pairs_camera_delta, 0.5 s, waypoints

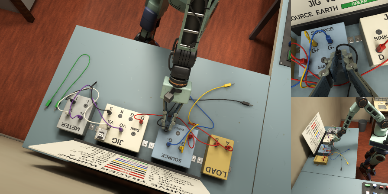R 83 102 891, -14 83 55, -97 -21 7, 11. Base. Camera 1772, -1 -30 -95

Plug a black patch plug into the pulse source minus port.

position x=+1 y=+8 z=+24 rotation rx=+1.2 ry=+0.3 rz=-0.2 grip=-11
